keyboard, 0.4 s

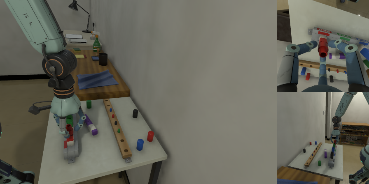R -208 416 450, 1 100 0, -9 0 100, 33, tips 0 -24 146, 21 12 146, -22 13 146. Base. Camera 519, 5 46 89, 99 -11 0

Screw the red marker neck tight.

> e1 x13 thumb 0 5 0 index -3 -2 0 middle 5 -3 0
